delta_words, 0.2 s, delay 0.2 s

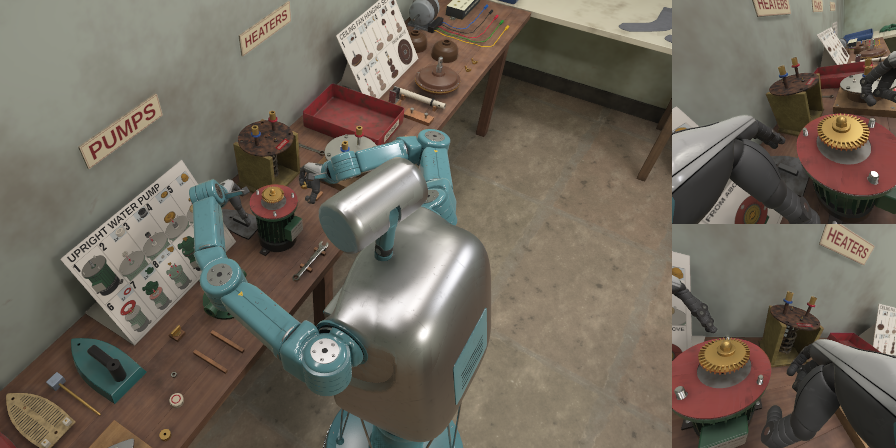R -95 1174 1189, -39 91 -12, -30 0 95, 32, tips 16 14 109, 16 80 109, 6 43 75. L -268 1174 1134, 39 91 12, 31 0 -95, 96, tips 16 13 123, 21 -102 125, 4 -106 125. Base. Camera 1347, 0 74 67, 100 0 0

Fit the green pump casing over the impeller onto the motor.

R left 3 up 19 away 1 tipaway 4 ccw 5 open 1t500500500i499500500m501500499 L left 4 down 2 near 10 tipnear 1 ccw 5 close 4t500490502i500504501m500503500 B500500500
